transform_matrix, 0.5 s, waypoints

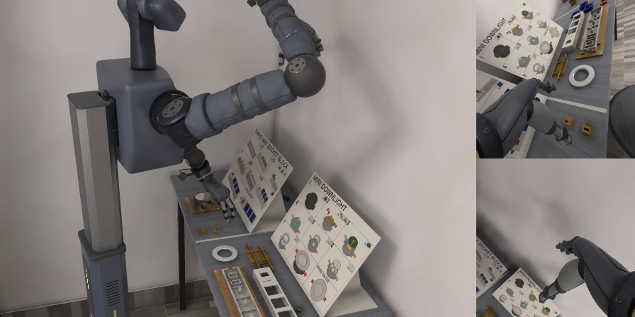R 475 -145 695, 15 1 -99, 99 6 15, 96, tips 15 -12 123, 21 106 124, 4 106 125, -13 107 122, -28 104 102. L 314 38 87, 1 -1 -100, -47 88 -1, 96, tips 15 12 123, 24 -104 125, 6 -107 125, -10 -40 66, -21 -39 59. Base. Camera -387 -1243 1006, 47 77 -43, 86 -51 4
right matrix: -0.062 0.986 0.154 0.475 0.998 0.061 0.008 -0.145 -0.001 0.154 -0.988 0.695; gripper: 0.096; thumb: 0.015 -0.012 0.123; index: 0.021 0.106 0.124; middle: 0.004 0.106 0.125; ring: -0.013 0.107 0.122; little: -0.028 0.104 0.102
left matrix: -0.880 -0.474 0.007 0.314 -0.474 0.880 -0.012 0.038 0.000 -0.014 -1.000 0.087; gripper: 0.096; thumb: 0.015 0.012 0.123; index: 0.024 -0.104 0.125; middle: 0.006 -0.107 0.125; ring: -0.010 -0.040 0.066; little: -0.021 -0.039 0.059
base: 0.000 0.000 0.000

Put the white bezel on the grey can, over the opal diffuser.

right matrix: -0.062 0.986 0.154 0.475 0.998 0.061 0.009 -0.145 -0.001 0.154 -0.988 0.695
left matrix: -0.957 -0.289 0.004 0.285 -0.289 0.957 -0.002 -0.085 -0.003 -0.003 -1.000 0.071; index: 0.024 -0.105 0.125; middle: 0.006 -0.106 0.125; ring: -0.010 -0.040 0.065
